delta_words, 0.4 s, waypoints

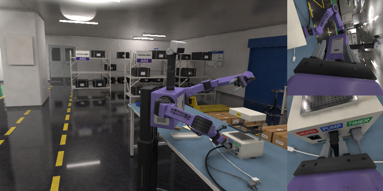R 597 591 1339, 74 63 23, 29 1 -96, 25. L 671 188 1488, -75 29 -60, -49 -85 21, 58. Base. Camera 643, 0 18 98, 100 -2 0

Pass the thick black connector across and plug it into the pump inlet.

R right 22 down 3 away 7 tipaway 0 close 9 L left 2 up 1 tipright 1 B500500500
